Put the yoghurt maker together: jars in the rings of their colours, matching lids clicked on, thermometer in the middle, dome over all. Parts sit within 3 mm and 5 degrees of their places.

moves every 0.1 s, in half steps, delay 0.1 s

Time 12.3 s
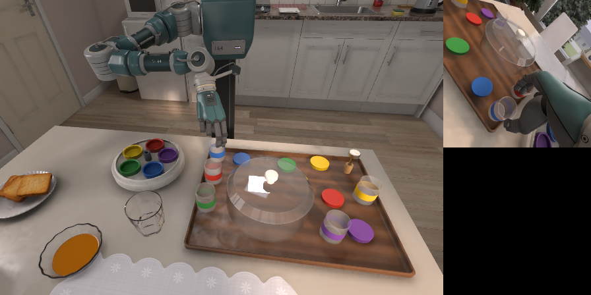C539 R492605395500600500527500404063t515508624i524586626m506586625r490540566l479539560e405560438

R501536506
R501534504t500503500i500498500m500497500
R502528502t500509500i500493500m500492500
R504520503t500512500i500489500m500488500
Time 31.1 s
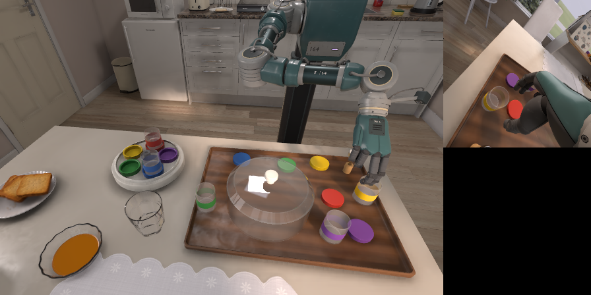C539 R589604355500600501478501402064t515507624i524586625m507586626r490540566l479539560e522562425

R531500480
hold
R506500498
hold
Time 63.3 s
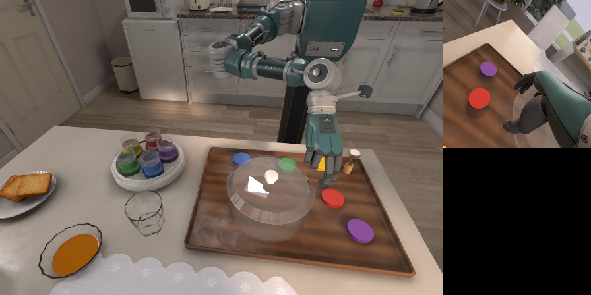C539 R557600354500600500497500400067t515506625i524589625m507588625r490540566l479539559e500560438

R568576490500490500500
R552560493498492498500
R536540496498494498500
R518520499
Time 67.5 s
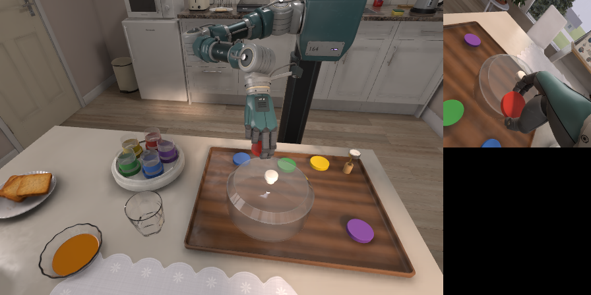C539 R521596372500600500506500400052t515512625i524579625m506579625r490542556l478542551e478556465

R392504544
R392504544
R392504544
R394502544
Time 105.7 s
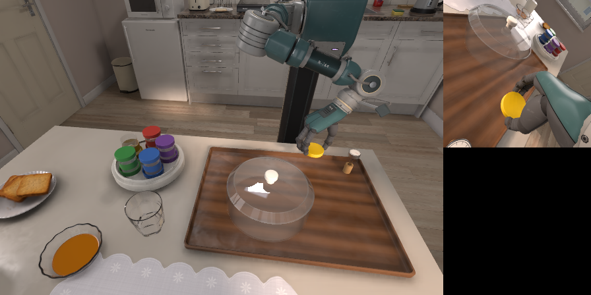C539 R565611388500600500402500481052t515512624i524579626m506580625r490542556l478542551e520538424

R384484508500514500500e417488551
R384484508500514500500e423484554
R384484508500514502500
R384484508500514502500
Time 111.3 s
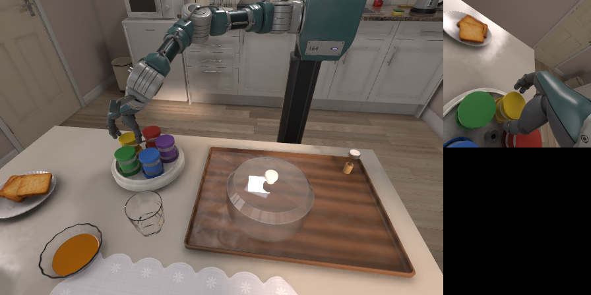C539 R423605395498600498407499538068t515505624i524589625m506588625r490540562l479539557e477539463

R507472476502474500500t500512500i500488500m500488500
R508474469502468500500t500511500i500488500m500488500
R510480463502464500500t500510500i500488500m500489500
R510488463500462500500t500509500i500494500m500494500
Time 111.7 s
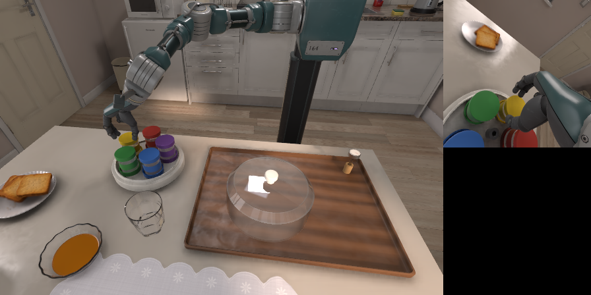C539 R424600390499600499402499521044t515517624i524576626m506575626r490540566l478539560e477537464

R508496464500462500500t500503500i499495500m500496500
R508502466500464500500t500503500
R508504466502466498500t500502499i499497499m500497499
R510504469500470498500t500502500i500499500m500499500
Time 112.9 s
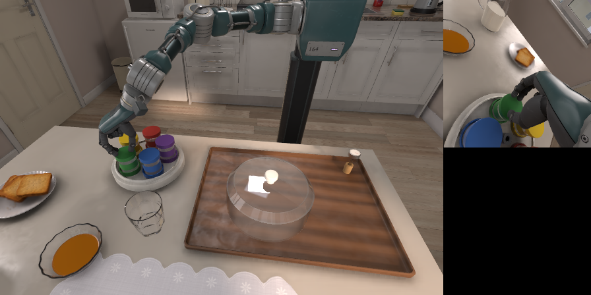C539 R426603377500600499403500477026t514526624i523567626m506567625r490540566l478539560e479539461

R500548504
Rt501500501i501500500
Rt502500501
Rt501499501i500499500m500499500
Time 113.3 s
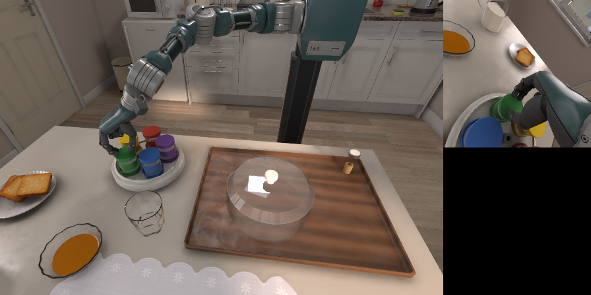C539 R426603377500600498403500477026t514527624i523567625m506568625r490540566l478539560e479540460

Rt501504499i500497499m500497499r500501499l501500499
R500542502t502508499i499495499m500495499r500500497l501500497
R500516504t502510498i499494499m500494499
R506490504r500500497
R534480498t502509498r500500497l500500498
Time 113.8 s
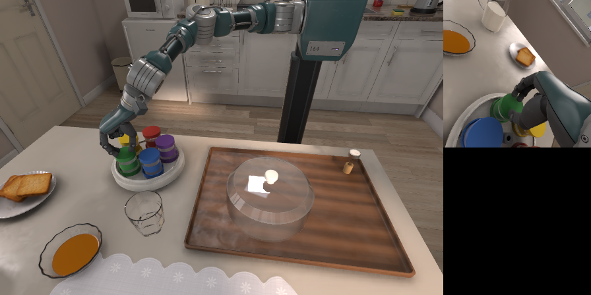C539 R426603377501600498403500477024t514527623i523568625m506564624r490540564l479539558e479540460

R574474492t500493502i501504501m500505501r500500502l500500502e497472512
R600480491r500500502l500500502
R582492496i501505501l500500503
R542502498r500500502
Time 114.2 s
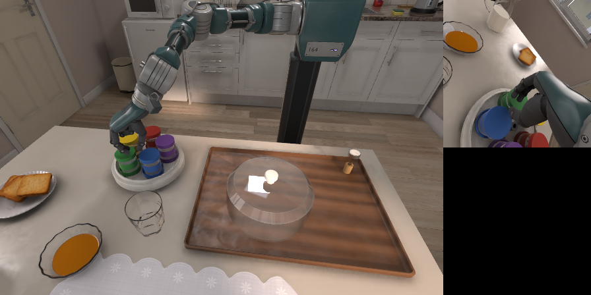C539 R435600375500600500403500476017t515532623i523564625m506564624r490540563l479539557e478536463

R512502499r500500502
hold
hold
R506496502
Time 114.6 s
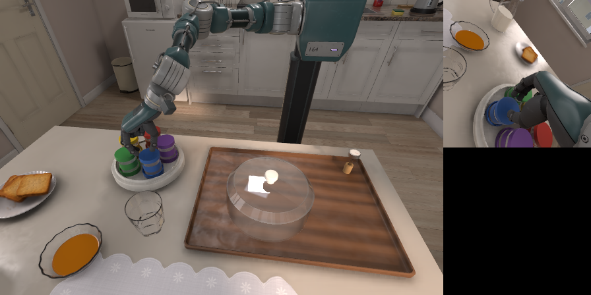C539 R442600375500600500403500477026t515526625i524568626m506567625r490540566l479539559e478536462

R510496501
R512498501
R512500501
R508510502
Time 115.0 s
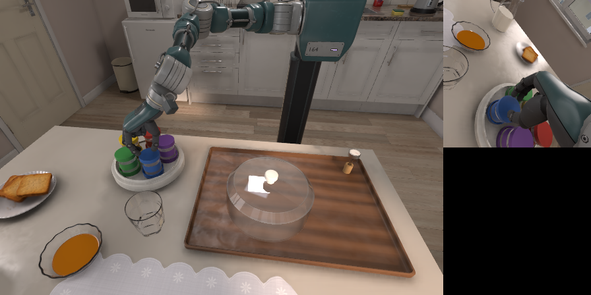C539 R444600375500600500403500477026t515526625i524568626m506567625r490540566l479539559e478536463

R506522502
R502532502
R502532502
R502538504
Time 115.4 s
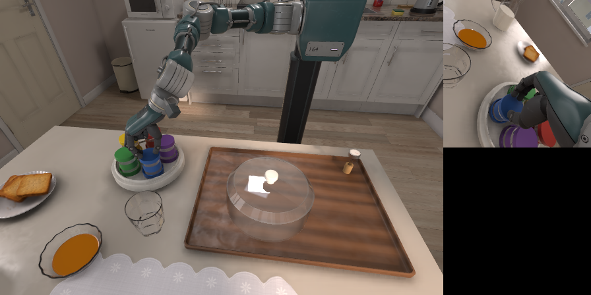C539 R444602374500600500403500477026t514526625i524567625m506567625r490540566l479539559e478537462

R500544504t501500500
Ri500499500
R498544504t502499501
hold
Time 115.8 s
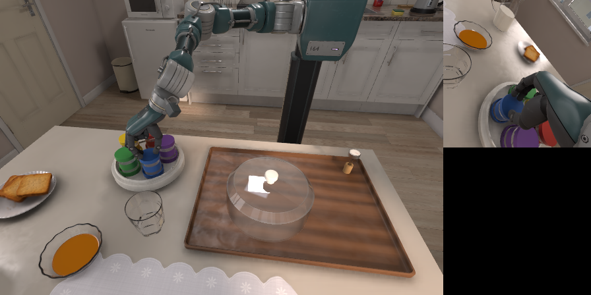C539 R445603374500600498403500477026t513527624i524568625m506567625r490540566l479539559e478538462

R500544504t502504500i500497500m500498500r500501499
Rt502508499i499495499m500496499r500500497l500500497
R500528504t502507499i499496499m500497499r500500498l500500498
R500500504t502504500i500498500m500501500l500500499
R509484522t502499501i501500500m500504501r500500502l500500502
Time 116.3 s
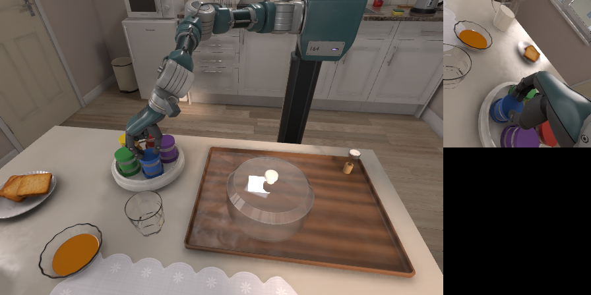C539 R445603374501600498403500477024t513527624i523568625m506564624r490540564l478540557e479538461

R525476551t501497501i500502500m500505501e475484555
R542476576t500497501i500501500m500502501e468484576
R549488587t500499500e470492578
R538510570
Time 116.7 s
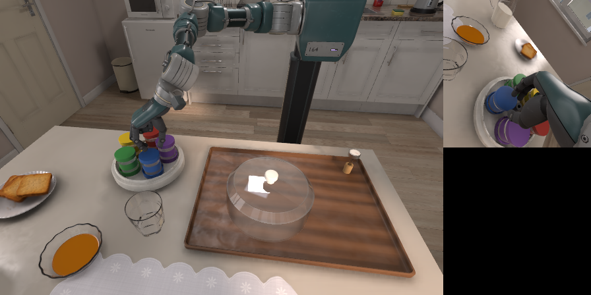C539 R448600382500600500403500477027t515526625i524568625m506568625r490540565l478539559e474535471

R520524537
R507530510
R504532500
R502538502
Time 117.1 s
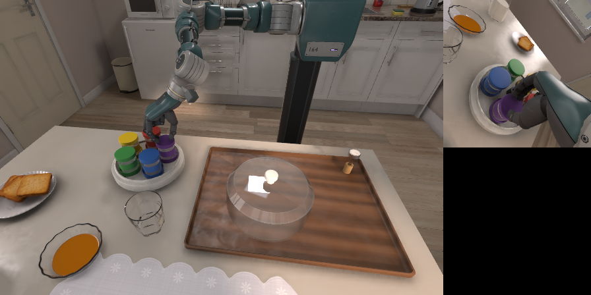C539 R453602391499600499403499477026t514526624i524567625m506568625r490540566l478539559e472536478

R502546502
R500548504t503499501
Rt503501501i500499500m500499500
Rt504505499i500497499m500497499r500501498l501500499
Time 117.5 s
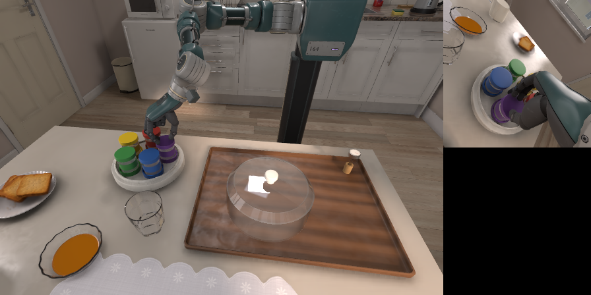C539 R453603390500600498403499477025t512528623i524568625m506568625r490540566l478539559e472537478

Rt504509499i499495499m500495499r500500497l501500497
hold
R498542504r500500498
R498518506t504505500i500496500m500501500l501500500
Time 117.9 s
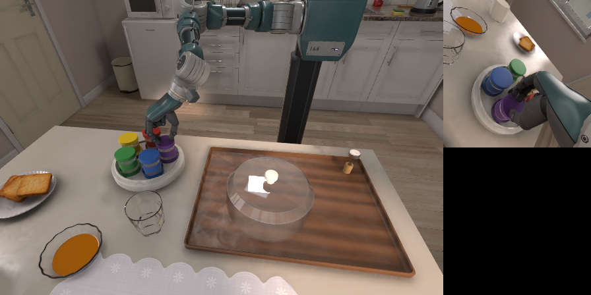C539 R453603390500600498403499477022t512529623i523569625m506563624r490540563l479540557e472537478

R493490510t504499501i500498500m500505501r500500502l500500502
R472480530t503495501i500501500m500507501
R453476553t501496501i500501500m500503501
R442484569r500500502l500500502
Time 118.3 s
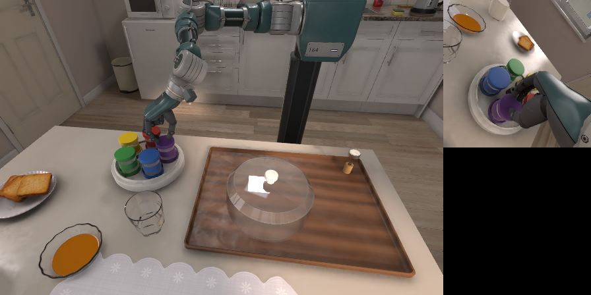C539 R452602391500600500403500477021t515530624i523566625m506565624r490540563l479539557e471537480

R444498567
R462514542
R485526517
R500532502e502496494
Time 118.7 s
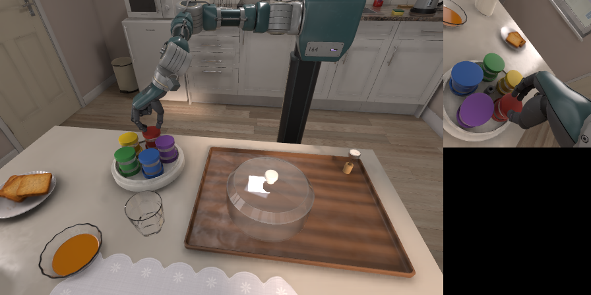C539 R440601404500600500403500477026t515526624i523568625m506567625r490540566l479539560e469540493

R504534502e501496490
R502542502t501501500i501500501e501500490
R500548504i501501500m500501500e500512494
R498548504t502504500i500499500m500499500r500500499l500500499e500512498
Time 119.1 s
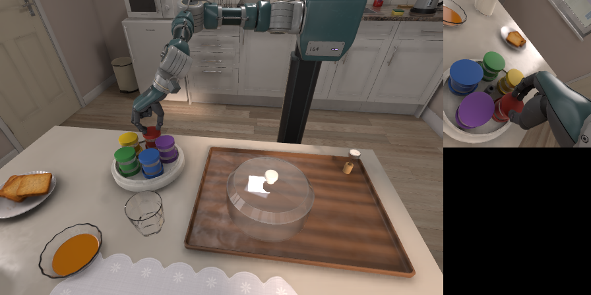C539 R440603404499600498403499477026t513527624i523568625m506567625r490540566l479539560e469539492

Rt503509499i500497499m500496499r500500497l500500497e500510498
Rt503510498i500495499m500495499l501500497
Rr500500497
Rr500500497l501501498
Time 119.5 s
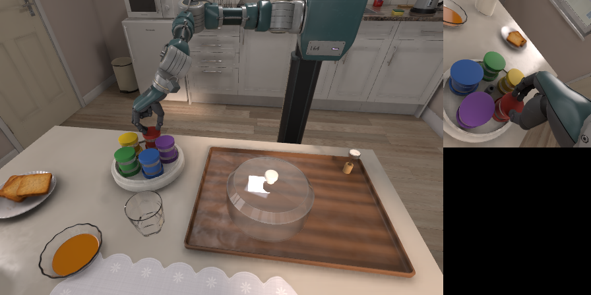C539 R440603404500600498403500477024t512528623i523569625m506565624r491540564l479539557e469540492

R498532504t503509499i500495500l500500498
R498502504t503504500i500498500m500503500r500500501l500500501
R482484495t502498501i500500501m500505501r499501503
R455476478t501494502m500506502l500500503
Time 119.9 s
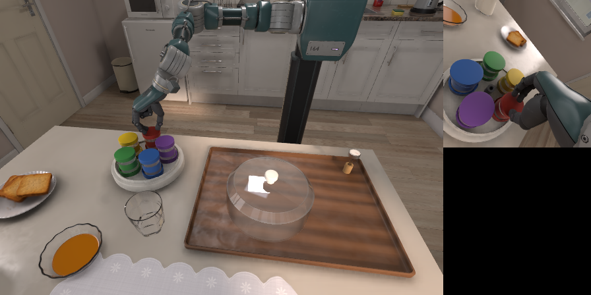C539 R440602404500600499403500477020t514530623i524568625m506563624r491540561l479540556e469540492

R436476463t500495501i500500501m500502501r500500503
R428490458i500499500r500500502l500500502e513488435
R440506467e513490445
R467518484r500500501l500499501
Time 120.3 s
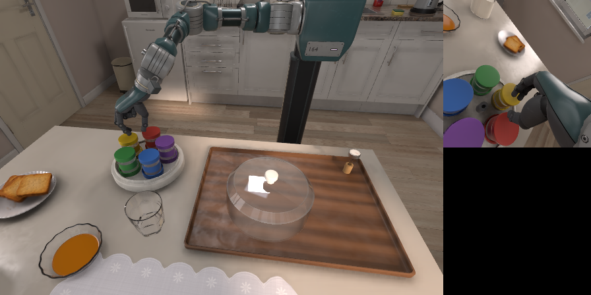C539 R430600399500600500403500477028t515526624i524568626m506568625r490540565l479540558e470538484

R492526498
R502530504
R502538504
R500544504t501504500i500497500m500498500r500500499l500500499
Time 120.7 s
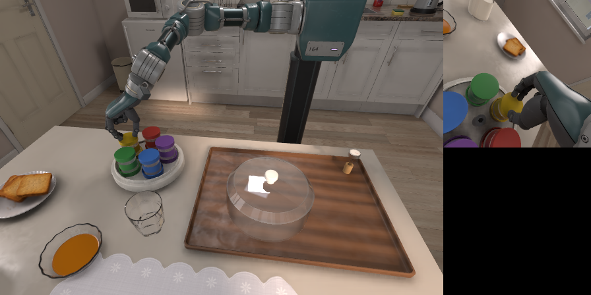C539 R423602395500600499403499477027t515526624i523567625m506568625r490540566l479539560e471538480

R500546504t502509499i500495499m500496499r500500497l501500497
Rt502511499i500494499m500495499
Rm500497499r500500497l501501497
Rt502510498r500500497l501501497
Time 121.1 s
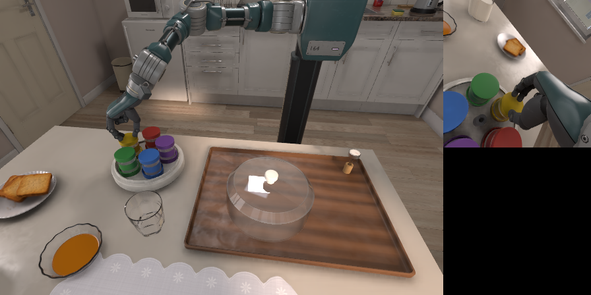C539 R424603395500600498403499477025t514527623i523568625m506565624r490540564l479539558e471539480

R496546506t503507499i500496499r500500497
Rt503504500i500498500m500501501r500500497l500500498
R496544506t503503500i500499500m500502501l500500498
R500534506t503500501i500502501m500504501r499500500l501500500
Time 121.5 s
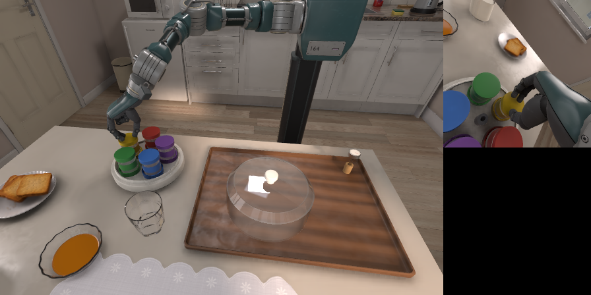C539 R424603395500600498403500476020t513529623i524565625m506563624r490540560l479540554e471539479

R506522506t503494501i500506501m500508501r500500502l500500502
R520498505504498502500t502490502i500509501m500511501r500501505l500499506
R540476502t503488502i500510501m500510501
R568460498502494502500t502489501i500509500m500508500r500501503
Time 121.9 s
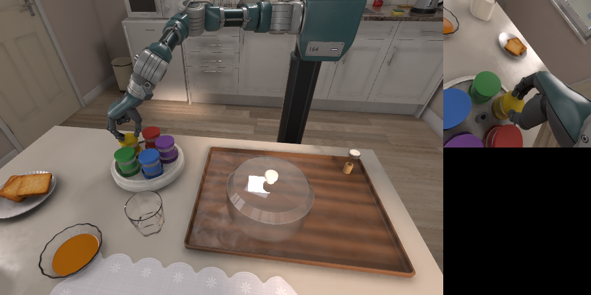C539 R425603395500600499403500476027t514527623i524568625m506570625r490540562l479539556e471538481

R594452493500492500500t500496500i500504500m500502500r500500502
R612470494500490500500t500499500i500501500e499488512
R620490491500490500500t500501500i500499500e502488498
R622504489500488500500t500501500e503490490
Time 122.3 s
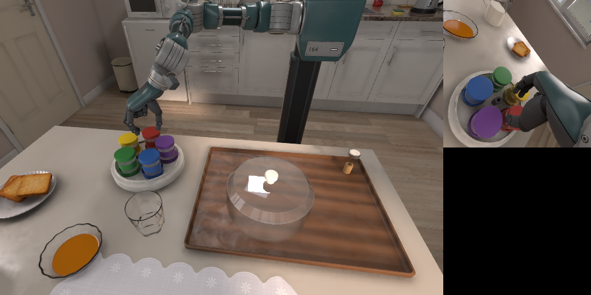C539 R441596394500600500404500471044t515517625i524577626m506576625r490541565l479539560e470537484

R622506489500488498500
R624504491500488498500
R624504491500488500500
R624504489500488500500e514490457
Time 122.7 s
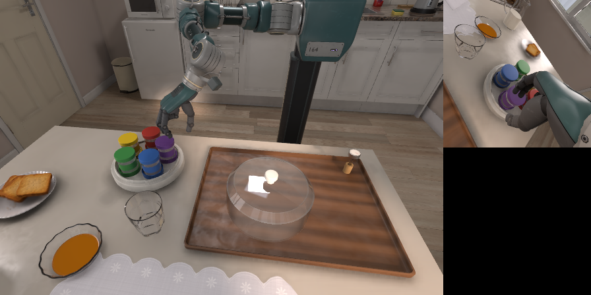C539 R468596391500600499407499463043t515518625i524576625m506576625r490541566l479539560e471535482

R622506489502490498500e517484451
R622504489500490498500
R622504489500488500500
R624504489500488500500
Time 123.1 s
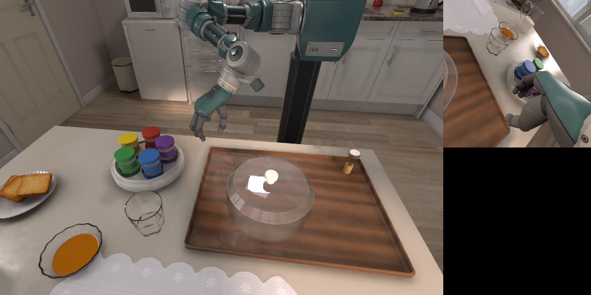C539 R492598389500600499410499456043t515518625i524576625m506576625r490541566l479539560e474533472

R624504491500488500500e534486434
R622506491500488498500e540486432
R622504489500488498500e546488429
R622504489500488500500e554494425
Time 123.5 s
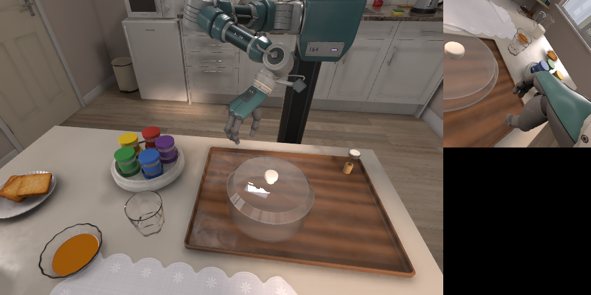C539 R516599386500600499414499449043t515518625i524576625m506576625r490541566l479539560e481530459

R622504489500490500500e560496425
R622504489500490500500e562498428
R622504489500488500500e570498430
R624504491500488500500
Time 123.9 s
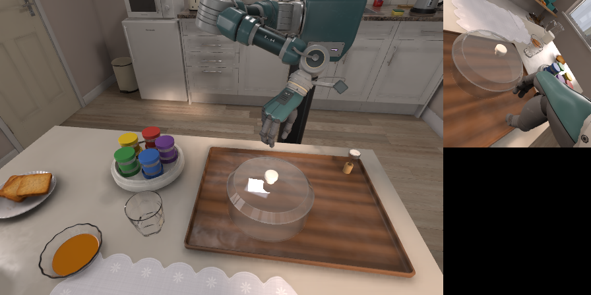C539 R540600384499600500418499443043t515518625i524576625m506576625r490541566l479539560e493529444

R624504489500488500500
R622506491500488498500e583510441
R622504489500488498500e587504447
R622502489500488500500e595504451
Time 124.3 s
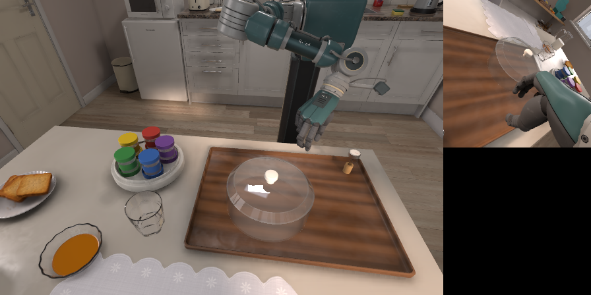C539 R561601382499600500423500437043t515518625i524576625m506576625r490541566l479539560e509530431

R622504489500490500500e594510457
R610506492498490500500e590512465
R594504493498492500500e575508476
R568500496500494500500
